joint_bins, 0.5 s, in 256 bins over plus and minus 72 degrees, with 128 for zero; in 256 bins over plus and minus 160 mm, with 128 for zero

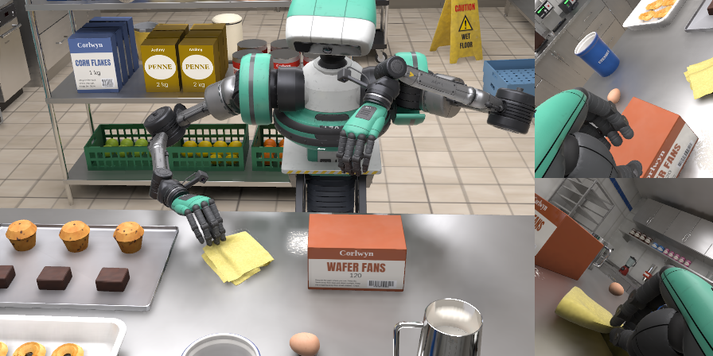R joints -19 61 18 117 -44 31 104, 481 -258 39, 51 51 -69, 49 49 72, 0, tips 15 39 125, 21 52 126, 4 50 126, -13 46 121, -28 49 109. L joints 103 47 -65 123 76 -80 46, 455 41 215, 11 -8 -99, -85 50 -14, 24, tips 15 -27 124, 21 -66 125, 4 -67 125, -13 -67 122, -28 -69 109. Torso joints 220. Camera 1702 -12 872, -87 -9 -48, -8 100 -4

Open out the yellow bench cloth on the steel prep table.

130 128 125 127 128 127 127 40 127 108 131 128 147 131 128 146 130 128 141 129 127 141 129 128 128 128 128 128 128 128 65 128 128 128 128 128 128 128 128 128 128 128 128 128 128 128 128
